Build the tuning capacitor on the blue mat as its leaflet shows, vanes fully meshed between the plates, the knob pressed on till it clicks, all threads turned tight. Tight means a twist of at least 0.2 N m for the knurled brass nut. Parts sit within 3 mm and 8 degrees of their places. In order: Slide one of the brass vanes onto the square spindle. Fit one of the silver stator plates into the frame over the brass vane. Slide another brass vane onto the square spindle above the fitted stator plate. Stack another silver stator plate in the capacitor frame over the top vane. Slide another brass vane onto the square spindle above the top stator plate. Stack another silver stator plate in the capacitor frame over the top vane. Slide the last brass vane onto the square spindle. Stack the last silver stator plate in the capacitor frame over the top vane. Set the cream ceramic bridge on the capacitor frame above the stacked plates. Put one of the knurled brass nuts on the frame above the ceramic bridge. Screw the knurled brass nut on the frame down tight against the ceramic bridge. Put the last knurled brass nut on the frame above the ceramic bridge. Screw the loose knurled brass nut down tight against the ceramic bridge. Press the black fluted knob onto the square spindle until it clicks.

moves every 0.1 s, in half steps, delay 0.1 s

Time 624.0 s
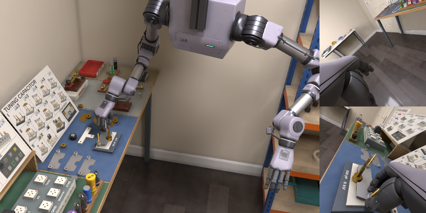C534 R444777612502600491439494421015t515532625i522561625m505562626r488543556l472540551e494708705 L620758513500600500544500590096t515512623i526395624m505394625r484394622l460398603e679674591

Rt500497499m500503500r500499505l501497506
Rm500499500r500499506l500499505
Rm500499500r500499505l500500504
Rr500499504
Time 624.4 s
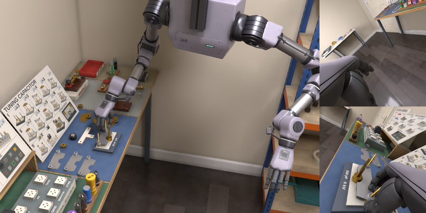C534 R444777612502600491439494421025t515527624i522566625m505567625r488541562l473537557e494708705 L620758513500600500544500590096t515512623i526395624m505394625r484394622l460398603e679674591

hold
hold
hold
R500486500500502500500
R500468500502504500500
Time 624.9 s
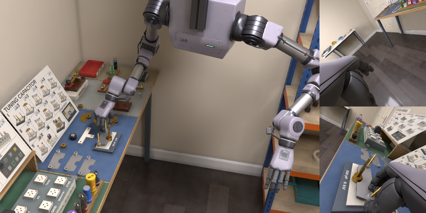C534 R444777612502600491439494421024t515527624i522566625m505567625r489540566l473538559e494708705 L620758513500600500544500590096t515512623i526395624m505394625r484394622l460398603e679674591

R500438500502506500500
R500416502502510500500t500498500i500502500m500502500
R502414511502516500500t500495500i501506500m500505500
R507432522502520500500t500494500i501507500m500507500
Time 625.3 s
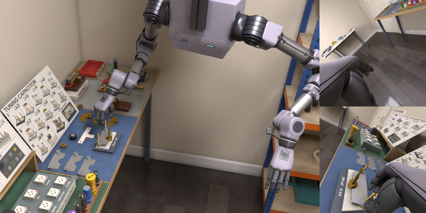C534 R444765612501600492436494424025t515527624i522567625m505567626r489540566l473538559e490704709 L620758513500600500544500590096t515512623i526395624m505394625r484394622l460398603e679674591

R515476544504528501500m500505500
R521524564503534503500
R524554575503536503500
R526560577504536501500
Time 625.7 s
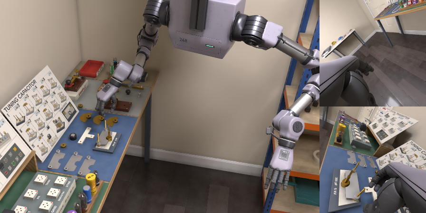C534 R446759621499600494422495437037t515521624i523573625m505573626r489540566l473538559e495699715 L620758513500600500544500590096t515512623i526395624m505394625r484394622l460398603e679674591

R522560577506536501500
R522552568506532501500
R517540553504524501500
R511526535502516500500
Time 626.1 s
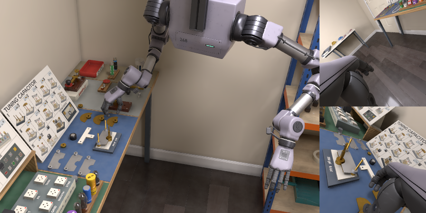C534 R450771636496600498409496458038t515521624i523573625m505573626r489540566l473538559e509697717 L620758513500600500544500590096t515512623i526395624m505394625r484394622l460398603e679674591

R502514517
hold
R500500500
hold
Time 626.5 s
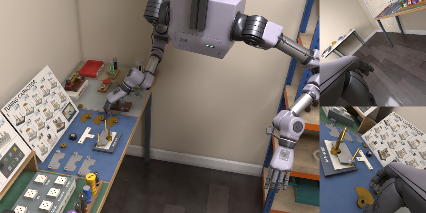C534 R451775641496600499406496465038t515521624i523573625m505573626r489540566l473538559e511696717 L620758513500600500544500590096t515512623i526395624m505394625r484394622l460398603e679674591

R500502500
R500510500
R500522500
R502534500500502500500
R502542500
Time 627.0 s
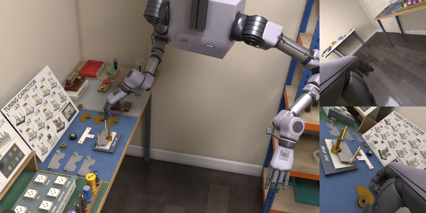C534 R451778641496600499406496465038t515521624i523573625m505573626r489540566l473538559e512697715 L620758513500600500544500590096t515512623i526395624m505394625r484394622l460398603e679674591

R500540498
R500530500
R500516500
hold
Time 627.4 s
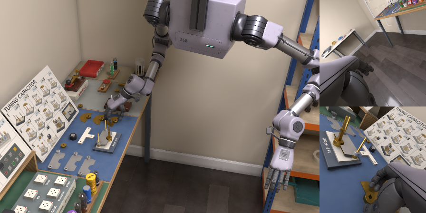C534 R452784641496600499406496465038t515521624i523573625m505573626r489540566l473538559e513700713 L620758513500600500544500590096t515512623i526395624m505394625r484394622l460398603e679674591

R500500500
Rt500502500i500498500m500498500
Rt500505500i499495500m500494500
Rt500509500i499491500m500491500
Rt500511500i499489500m500489500
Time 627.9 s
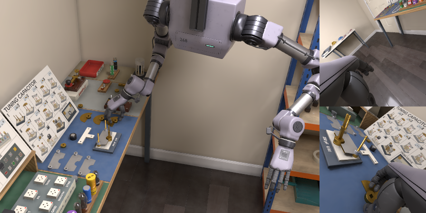C534 R452785641496600499406496466034t515523624i523572625m505571626r489540566l473538559e513700713 L620758513500600500544500590096t515512623i526395624m505394625r484394622l460398603e679674591

Rt500503500i499494500m500494500
Rt500499500m500499500
Rt501505498i500498499m500498498
Rt502512497i500496498m500496497r500500497l500500498
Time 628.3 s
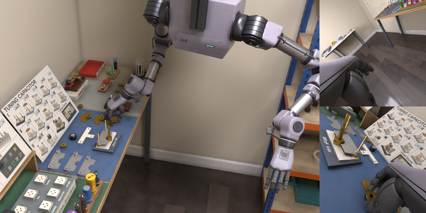C534 R452785641496600499406496466022t514527625i522564626m505564626r489540566l473538559e513700713 L620758513500600500544500590096t515512623i526395624m505394625r484394622l460398603e679674591

Rt502515496i500494498m500494497
Rr500500497l500500497
Ri499493498m500493498r500500497
Rl500500498
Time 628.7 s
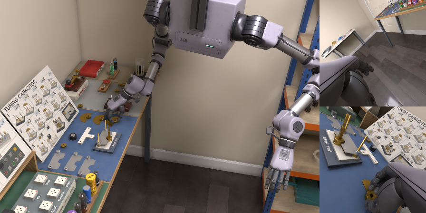C534 R452785641496600499406496466019t515530624i522564625m505564625r489540563l473538557e513700713 L620758513500600500544500590096t515512623i526395624m505394625r484394622l460398603e679674591

Rt501512497r500500497l500500498
R500496500r500501497l500500498
R500484500
R500468498500498500500t501513496r500501497l500501498
